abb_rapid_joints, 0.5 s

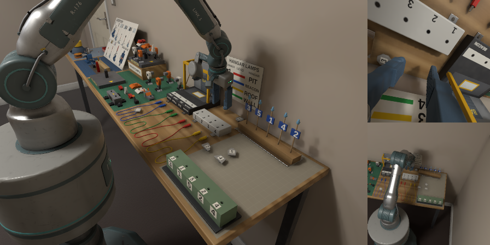R joints -10 40 101 25 31 -37, 614 159 890, 13 24 -96, -46 88 16, 46. Torso joints 187. Base. Camera 260 -640 1313, 22 83 -52, 96 -27 -2
MoveAbsJ [-10.2,40.1,101.1,24.5,30.8,-36.6], vmax, fine, tool0;
g_MoveTo 46.1;
Set_torso [187.3];
Set_base [0.0,0.0,0.0];

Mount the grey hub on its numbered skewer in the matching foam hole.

MoveAbsJ [-8.6,45.9,91.7,10.9,43.5,-52.1], vmax, fine, tool0;
g_MoveTo 81.7;
Set_base [0.0,-0.1,0.0];
